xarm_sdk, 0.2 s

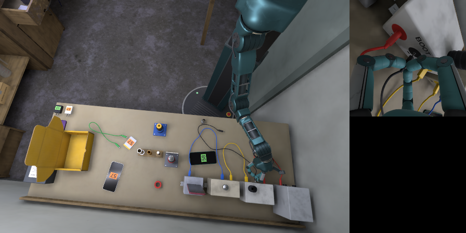R 436 466 46, 60 30 -75, 71 -63 32, 5, tips 0 -13 137, 5 3 133, -12 7 137. Base. Camera 688 71 1072, -24 -17 -95, -61 80 1
arm.set_servo_cartesian([436.1, 466.1, 46.3, 157.0, -35.9, 62.5])
arm.set_gripper_position(31)
arm.move_thumb(0.0, -12.9, 136.8)
arm.move_index(5.4, 3.1, 133.1)
arm.move_middle(-12.0, 6.9, 136.7)
base.move(0.0, 0.0, 0.0)

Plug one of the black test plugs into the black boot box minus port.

arm.set_servo_cartesian([440.7, 468.3, 45.2, 157.1, -35.9, 62.5])
arm.set_gripper_position(0)
arm.move_thumb(0.0, -4.9, 130.9)
arm.move_index(2.4, 2.1, 131.1)
arm.move_middle(-2.0, 0.9, 128.7)
